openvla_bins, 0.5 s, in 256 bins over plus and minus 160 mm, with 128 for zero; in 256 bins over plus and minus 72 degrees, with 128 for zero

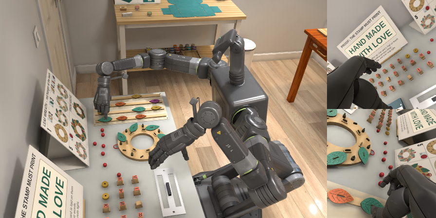R -281 22 1595, -3 80 60, -3 60 -80, 28, tips 15 17 124, 15 77 125, 6 43 74, -10 41 66, -21 39 60. L 19 166 1065, -6 78 62, 98 -6 17, 96, tips 15 12 123, 21 -106 124, 4 -106 125, -13 -107 122, -28 -104 102. Base. Camera 1898, 3 -78 -62

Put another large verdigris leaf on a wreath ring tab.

123 131 140 128 121 123 75 128 128 128 128 128 128 128 128 128 128 128 128 128 128 128 128 128 128 128 128 128 255 128 128 128 128 128 128 128 128 128 128 128 128 128 128 128 128 128 128
